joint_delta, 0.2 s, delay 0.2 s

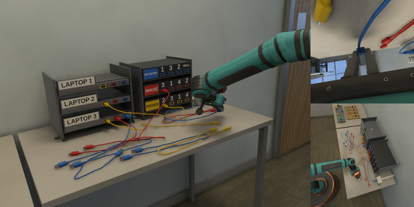R joints -19 2 115 -55 68 109, 680 34 51, 33 -69 -65, 91 42 0, 16. Camera -329 789 471, 88 -37 -30, -40 -92 -5

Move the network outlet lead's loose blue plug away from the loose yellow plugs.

R552502524474455501484
